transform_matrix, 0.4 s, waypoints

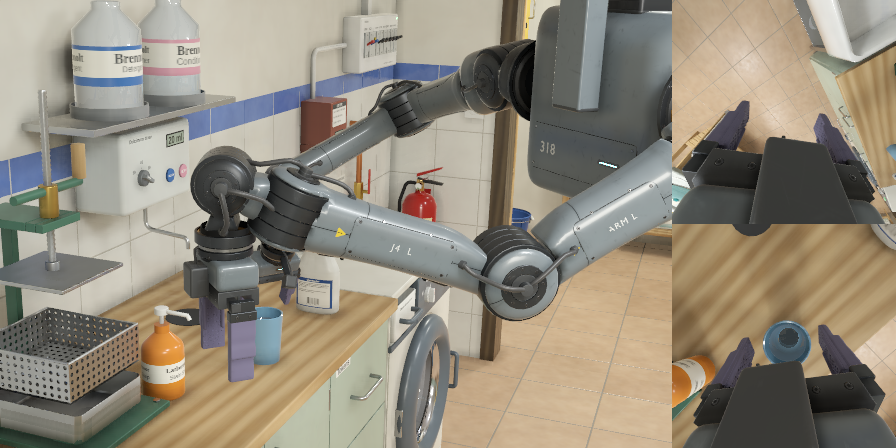R 328 -648 127, 6 -43 -90, -99 -14 0, 94. L 639 61 339, 0 0 -100, 0 -100 0, 94. Base. Camera 960 1046 776, -41 -87 -26, -91 42 2
right matrix: 0.131 -0.989 0.062 0.328 -0.891 -0.145 -0.430 -0.648 0.435 0.001 -0.901 0.127; gripper: 0.094
left matrix: 1.000 0.000 0.000 0.639 0.000 -1.000 0.000 0.061 0.000 0.000 -1.000 0.339; gripper: 0.094
base: 0.000 0.000 0.000

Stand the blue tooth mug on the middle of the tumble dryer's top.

right matrix: 0.134 -0.989 0.071 0.326 -0.890 -0.151 -0.431 -0.648 0.437 -0.005 -0.900 0.087; gripper: 0.054
left matrix: 1.000 0.000 0.000 0.639 0.000 -1.000 0.000 0.062 0.000 0.000 -1.000 0.339
